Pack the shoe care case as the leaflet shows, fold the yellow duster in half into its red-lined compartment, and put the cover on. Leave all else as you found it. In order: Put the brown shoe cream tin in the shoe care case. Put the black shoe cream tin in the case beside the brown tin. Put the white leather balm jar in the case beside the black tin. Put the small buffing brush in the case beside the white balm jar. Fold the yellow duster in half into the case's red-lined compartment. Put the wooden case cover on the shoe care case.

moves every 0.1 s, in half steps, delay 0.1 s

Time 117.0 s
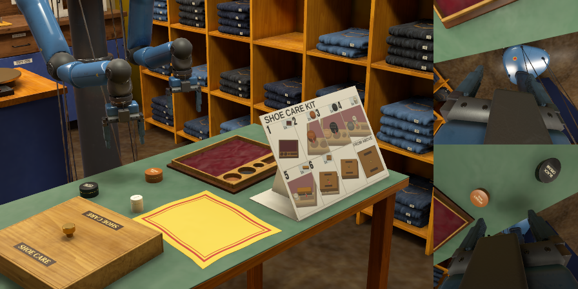C522 R422665662500600500404500471094e366615719 L465667743500600500404500471094e419624806

hold
B501499501
B505497504
B510494509
B516490513
B520487517
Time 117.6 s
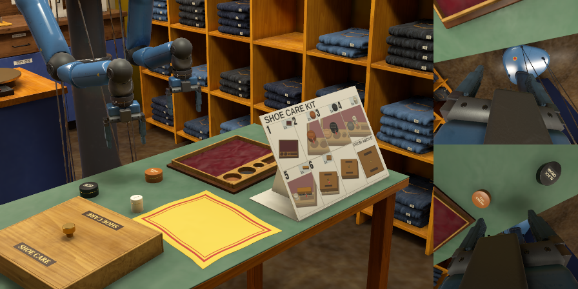C522 R424664659500600500405500469094e367615714 L465667741500600500405500469094e417624803

B525485520
B528483524
B532481527
B534480529
B536479531
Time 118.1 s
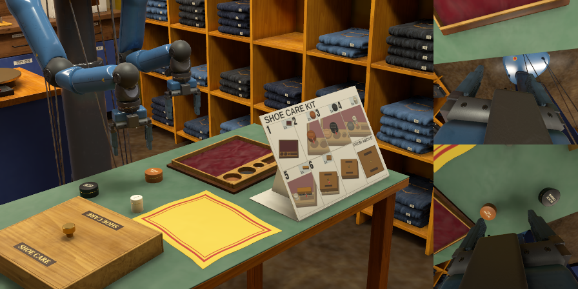C522 R432665645500600500408500460094e370615694 L465667731500600500408500460094e412624788

B538478532
B539477533
B539477533
B539477533
B538477532
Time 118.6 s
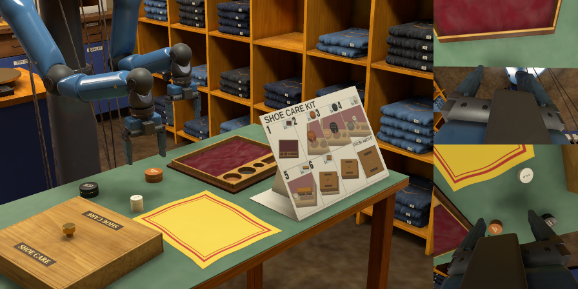C522 R444665628500600500414500449094e376615670 L466667717500600500414500449094e406624768

B536478530
B533480528
B530482526
B527484523
B523486519
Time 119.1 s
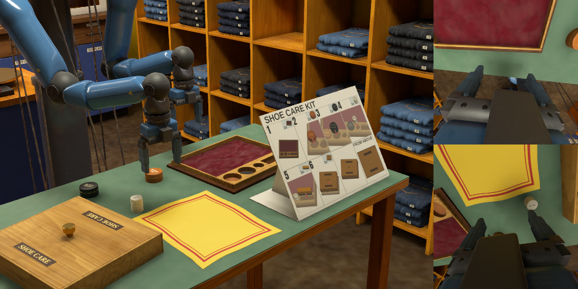C522 R456665616500600500420500440094e384615650 L468667706500600500420500440094e403624750

B519489516
B514492512
R499498503 B509495508
B503497503
hold
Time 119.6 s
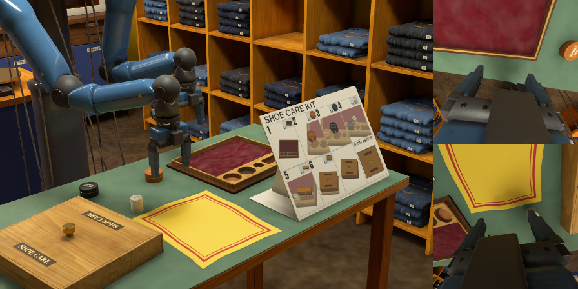C522 R461665611500600500422500437094e388615642 L470667702500600500422500437094e403624744

hold
hold
hold
hold
hold
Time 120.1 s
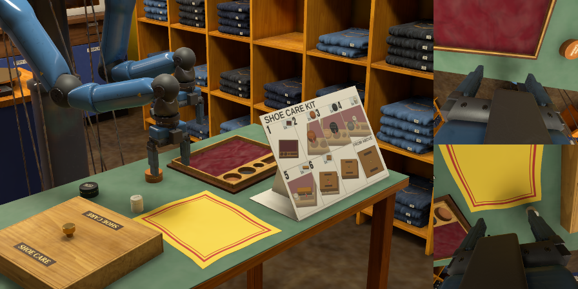C522 R461665612500600500422500437094e387615643 L469667703500600500422500437094e403624744

hold
hold
L509486495
L522474487499500498500
L547462473494500490500
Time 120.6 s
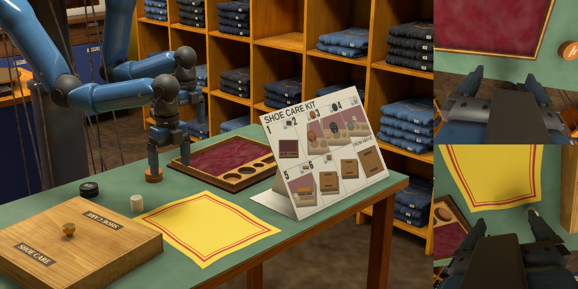C522 R460665612500600500422500437094e387615642 L472664701501600499422500437094e406625742

L569452460491502480500
L582446455490502476500
L586446453489502474500
L586446453490504476500
L585448451492504479500
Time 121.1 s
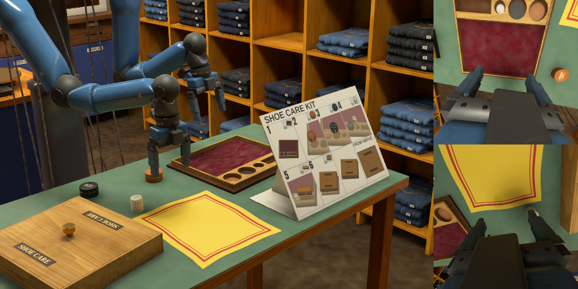C522 R461665612500600500422500437094e387615642 L493650689522597490422511438094e420628733

L585450451497502483500
L586450453498502485500
L586450453500504488500
L584452454501502490500
L582452455501502495500
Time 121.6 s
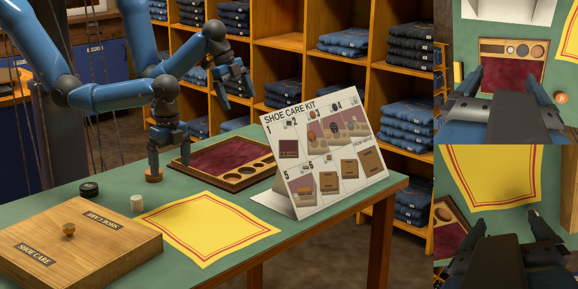C522 R461665612500600500422500437094e387615642 L517636676534594489423520440094e442627719

L582452455502502496500
L582452455505502497500
L580454454506502499500
L581454453504502500500
L582454455505502501500
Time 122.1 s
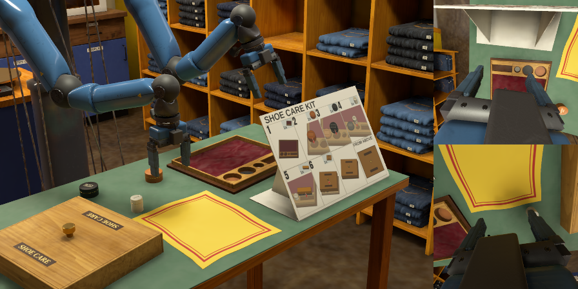C522 R461665612500600500422500437094e387615643 L540623663534594492422524443094e466615703

L581454456509500504500
L579454457509500508500
L573458458511500515500
L568460463514498520500
L567460464512498516500
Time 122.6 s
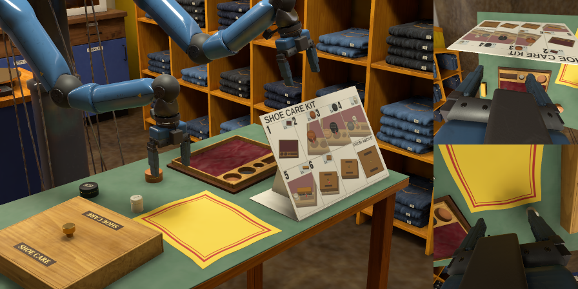C522 R461665612500600500422500437094e387615643 L561612651523597502419520445094e488591689

L567462464508500509500
L554468469
L538476478
L521488488
L509496495
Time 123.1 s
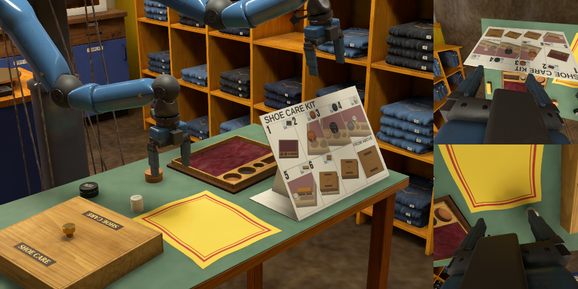C522 R461665612500600500422500437094e387615642 L574604644518598506418519446094e499568682

hold
hold
hold
R487500489500498500500 L483504503
R470502476500494500500 L465512504500502500500
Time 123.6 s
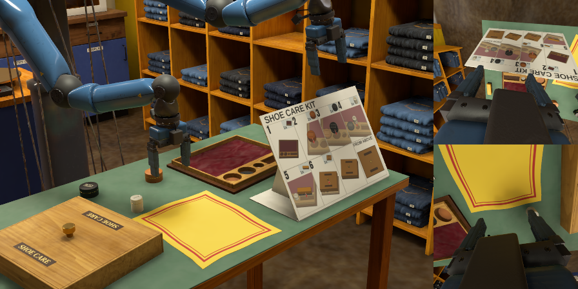C522 R460665611500600500423500437094e387615642 L573605644519598506418519446094e498570683

R447504457500484500500 L443520505499504498500
R429504442500472500500 L426524508496508493488
R420504433500466500500 L419528508492514486500
R420506433500464500500 L418530506486518480500
R420506433500462500500 L413532509487518482500
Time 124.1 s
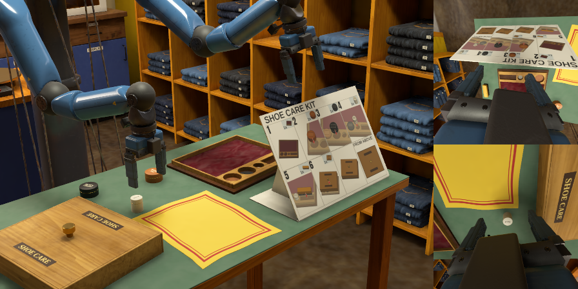C522 R441666595500600500441501419094e376620639 L554612646529596497415524453082e482597688

R421506432498462501500 L407534510490520487500
R420506431498462501500 L404538510492520491500
R421506432498462501500 L404540510494520494500
R421506435500464500500 L404540510496520498500
R424506437500468500500 L401540509497520499500
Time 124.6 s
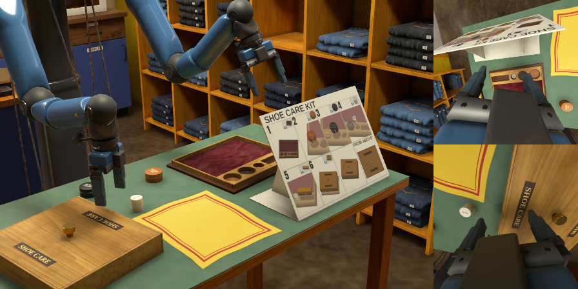C522 R419668576501600500474501404094e366622635 L528622648536592484410529467082e460617699

R444504452498480501500 L401542509498520501500
R463502468498490501500 L402542511499518503500
R484500484 L405544511500518504500
L405546511500520504500
R501498502 L405546511501520506500
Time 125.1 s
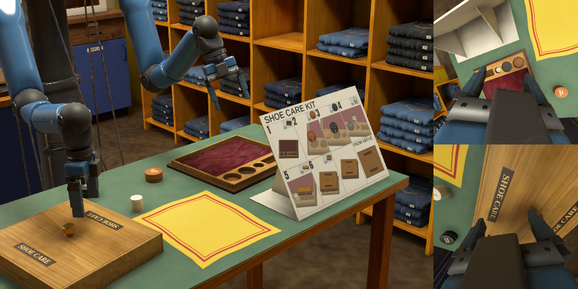C522 R410669568501600500484500401094e364621632 L501634651531592477405527484082e440626713

L403546512505518509500
L403548512508518509500
L403550512510518513500
L406552513511518515500
L407556515513520515500
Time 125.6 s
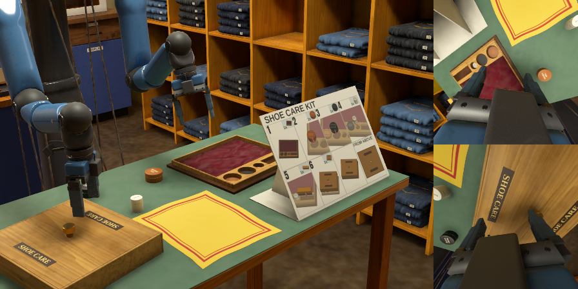C522 R410669568500600500484500401094e364621632 L474647654517596480402518503082e428629727

L408558517518520515500
L411560517521518516500
L417566516522518515500
L423570515521518513500
L434574510515514510500
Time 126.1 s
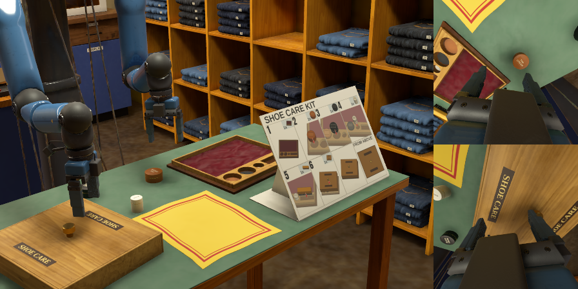C522 R410669568500600500484500401094e364621632 L450665659502600497403503523082e425629733

L448576507506510506500
L468562505
L488542503
L497520502
hold
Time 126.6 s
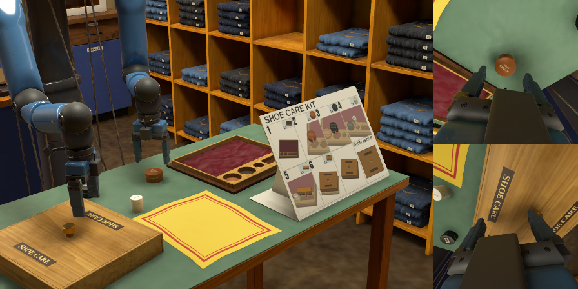C522 R410669568500600500484500401094e364621632 L443680660500600500404500527082e425628737

hold
hold
L500500500
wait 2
L501508497
L501518497
L501532497
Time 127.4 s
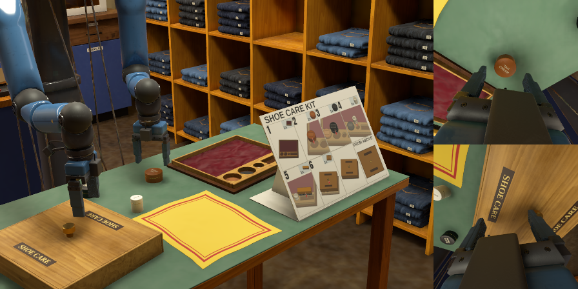C522 R410669568500600500484500401094e364621632 L443681660500600500404500527082e425628737

L502542499
L500536500
L500522500
L500510500
hold
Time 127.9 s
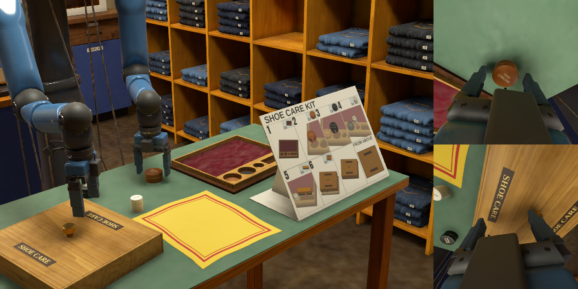C522 R410669568500600500484500401094e364621632 L443689659500600500404500527082e425628737

hold
L498500501500502500460
L498500501500502500460
L500500500500500500460
hold
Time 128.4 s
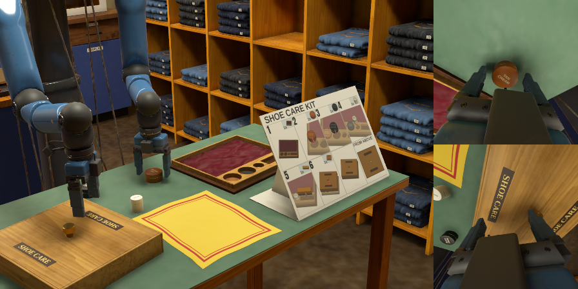C522 R410669568500600500484500401094e364621632 L443690659500600500404500528075e425628737

L500498500500500500460
L501498502500500500460
L501500502500500500490
L500500500500500500490
L500498500500500500490
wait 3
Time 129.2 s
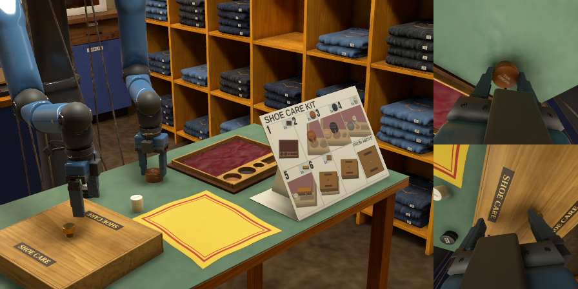C522 R410669568500600500484500401094e364621632 L443689659500600500404500527054e425628737

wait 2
L502482499
L508466498
L539460491500506500500
L571462487500514500500
L594472483502522499500
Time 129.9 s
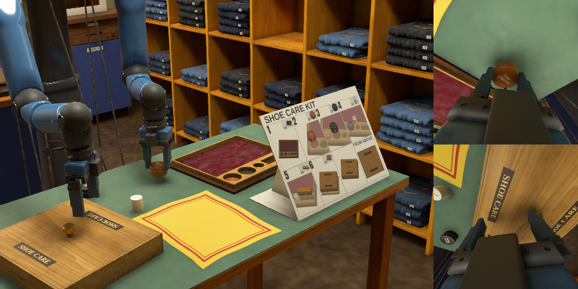C522 R410669568500600500484500401094e364621632 L451682658499600499405500532054e425629733

L604484479502528499500
L608492479500530500500
L608496479499530498500
L608496479499530498500
L609498481501530497500
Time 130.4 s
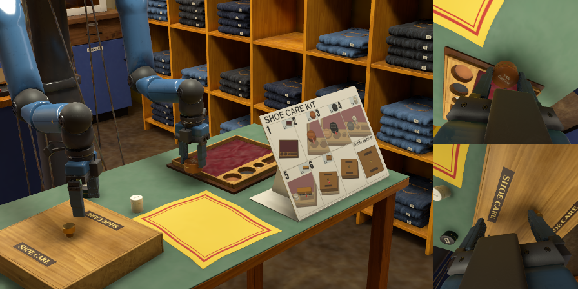C522 R410669568500600500484500401094e364621632 L481679652499600499418499557054e435628717

L606500480501528497500
L601500478499526498500
L576502484499518498500
L548504491
L521504497500502500500
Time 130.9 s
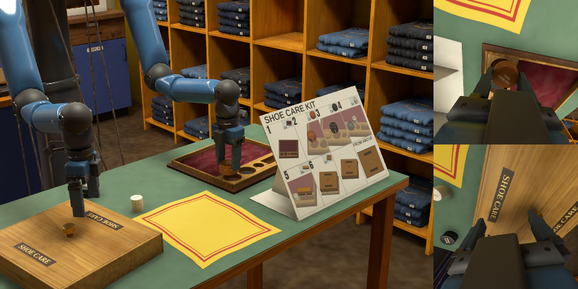C522 R411669568500600500484500401094e364621632 L504680648500600500430500571054e449623706

L504500500
hold
hold
hold
L499504498
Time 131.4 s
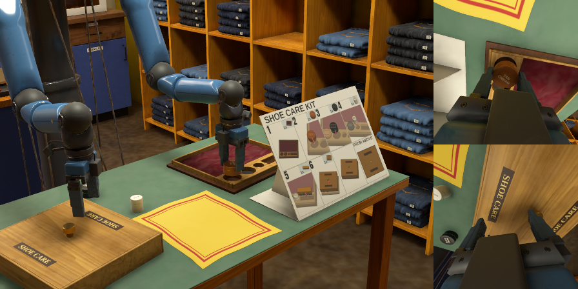C522 R410669568500600500484500401094e364621632 L504680648499600500430500572054e449623705

L496510498
L496514498
L499516498
L500518500
L500518500
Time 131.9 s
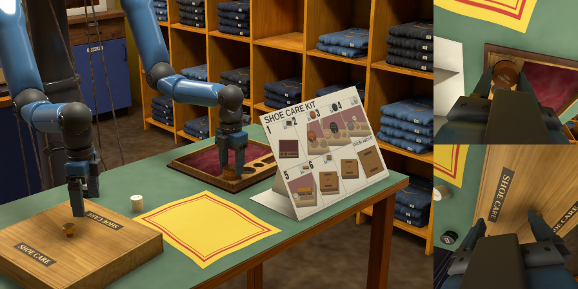C522 R410669568500600500484500401094e364621632 L504684647499600500430500572054e449622705

L500516500
L500512500
L500506500
hold
hold
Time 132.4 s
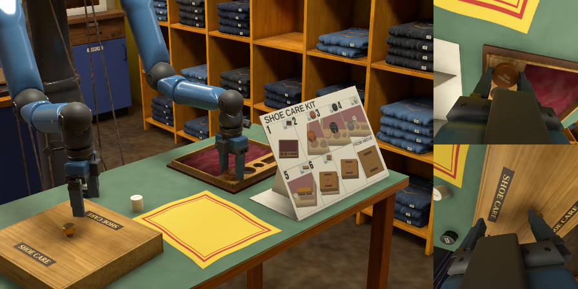C522 R410669568500600500484500401094e364621632 L504687647499600500430500572054e449622705

L498502501500500500518
hold
hold
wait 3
L500496500
L500484500
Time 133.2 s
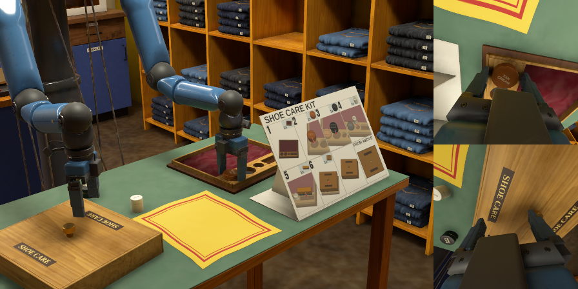C522 R410669568500600500484500401094e364621632 L504687647499600500430500572072e449622705

L493470500
L471456498
L447450496500500500510
L422460492498500501500
L406474490498500504500
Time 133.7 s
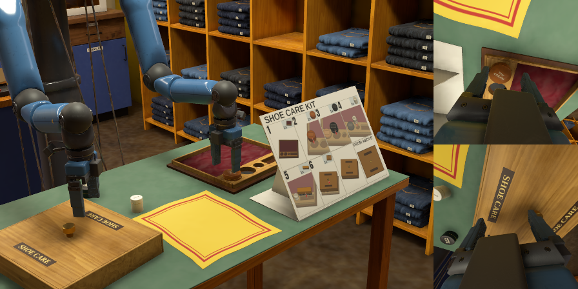C522 R410669568500600500484500401094e364621632 L496677646500600499430500572072e443625709

L399486489496500505500
L398492488496500505500
L397494490497500506500
L397494490497500506500
L396496489496500505500
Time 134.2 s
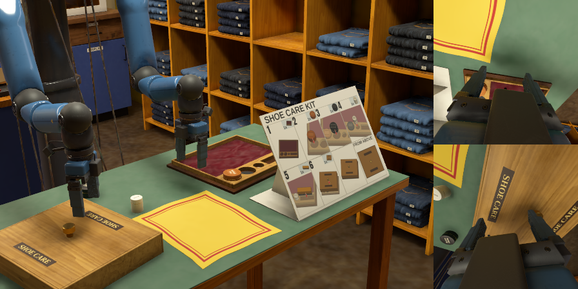C522 R410669568500600500484500401094e364621632 L468674643496600496430500572082e433628716

L396498489494500506500
L398500488494500506500
L398500488496500505500
L397500490497500506500
L399500489495500507500
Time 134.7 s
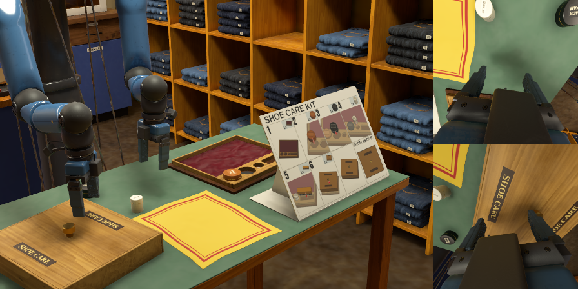C522 R410669568500600500484500401094e364621632 L440673640492599492430500572082e428628722

L398502488
L396502489496500505500
L396502489494500506500
L399504489496500505500
L402510487496500505500
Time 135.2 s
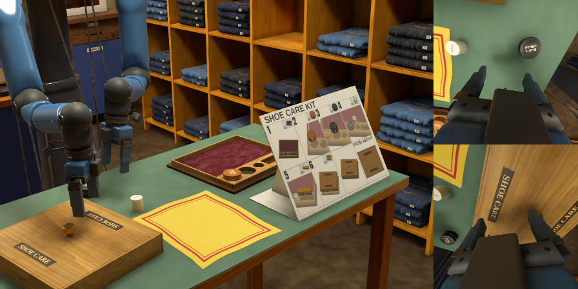C522 R410669568500600500484500401094e364621632 L411674637488599488430501572082e426628722

L412516488
L439520491498500504500
L469522495
L488516500
hold
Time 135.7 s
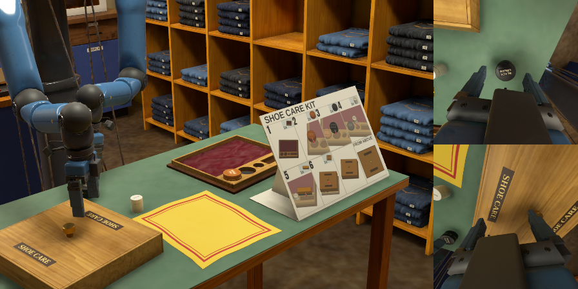C522 R410669568500600500484500401094e364621632 L395679635486598486430500571082e424628720

L500500500
hold
hold
L500508500
L501518502
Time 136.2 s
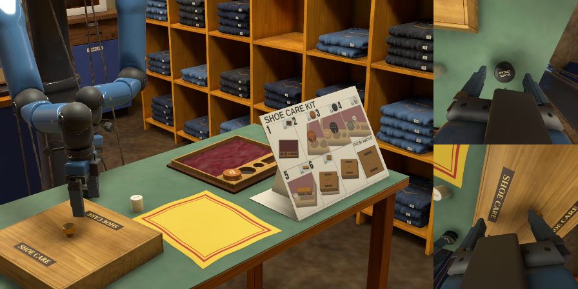C522 R410669568500600500484500401094e364621632 L394680635486598486430500571082e424628720

L502532503
L504542502
L501536502
L500524500
L500512500
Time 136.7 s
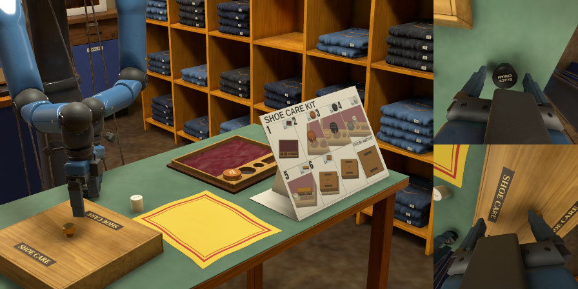C522 R410669568500600500484500401094e364621632 L395689635486598486430500572082e424628721

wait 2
L500498500500500500460
L500498500500500500460
L500500500500500500460
hold
L500500500500500500460
